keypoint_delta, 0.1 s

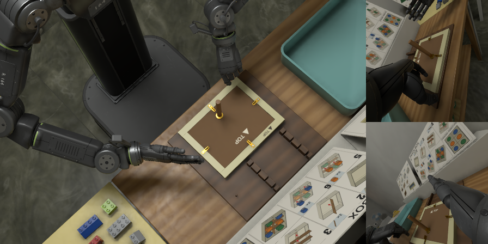R -141 1308 440, 70 0 72, 72 0 -70, 25, tips 47 87 63, 22 121 81, 3 128 86, -15 122 81, -33 103 72. L -14 1383 644, 13 99 6, -7 -5 100, 33, tips 12 -8 104, 13 -71 105, 5 -37 62, -8 -34 56, -18 -33 50. Base. Camera 1457, -10 94 34, 99 10 0

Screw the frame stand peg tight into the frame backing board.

R500500500497500503503500497t500500500i500500500m500500500r500501499l500500500 L497514509499499510505501501t500500500i500500500m500500500r500500499l500500499 B500500500
